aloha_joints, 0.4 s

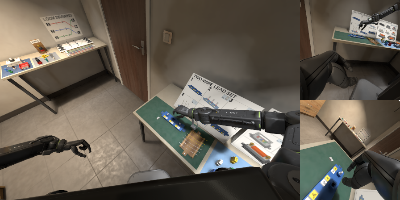R joints 64 68 -108 107 -15 -6 78, 463 -224 98, 25 15 -96, 66 70 28, 10, tips 13 23 104, 13 55 105, 5 37 62, -8 34 56, -18 33 50. L joints 58 73 -115 79 -12 61 107, 291 328 74, -57 -57 -59, -73 68 5, 8, tips 13 -24 105, 13 -54 105, 5 -37 62, -8 -34 55, -18 -33 50. Torso joints 830. Base. Camera 129 -8 695, 63 -7 -77, -11 -99 0
[1.008, 1.271, -2.008, 1.383, -0.211, 1.066, 1.869, 0.10, 0.013, -0.024, 0.105, 0.013, -0.054, 0.105, 0.005, -0.037, 0.062, -0.008, -0.034, 0.055, -0.018, -0.033, 0.050, 1.119, 1.187, -1.881, 1.873, -0.256, -0.101, 1.359, 0.12, 0.013, 0.023, 0.104, 0.013, 0.055, 0.105, 0.005, 0.037, 0.062, -0.008, 0.034, 0.056, -0.018, 0.033, 0.050, 0.830, 0.000, 0.000, 0.000]

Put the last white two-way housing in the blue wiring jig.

[1.007, 1.272, -2.008, 1.384, -0.210, 1.066, 1.868, 0.11, 0.013, -0.024, 0.105, 0.013, -0.054, 0.105, 0.005, -0.036, 0.061, -0.008, -0.034, 0.055, -0.018, -0.033, 0.050, 1.390, 0.785, -2.230, 1.510, 0.197, 0.146, 1.700, 0.13, 0.012, 0.023, 0.104, 0.013, 0.055, 0.105, 0.005, 0.037, 0.063, -0.008, 0.034, 0.056, -0.017, 0.033, 0.050, 0.830, 0.000, 0.000, 0.000]
